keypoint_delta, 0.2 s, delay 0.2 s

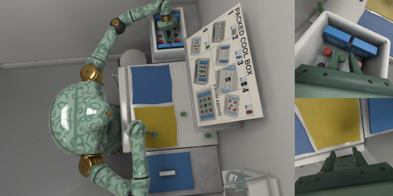R -48 1126 47, 0 100 0, 5 0 -100, 50. L 138 1182 621, 21 74 -64, -95 0 -31, 28. Base. Camera 1277, 0 98 21, 100 0 0

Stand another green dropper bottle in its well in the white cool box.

R500500500500500500500500500 L486425485525500503512500511 B500500500
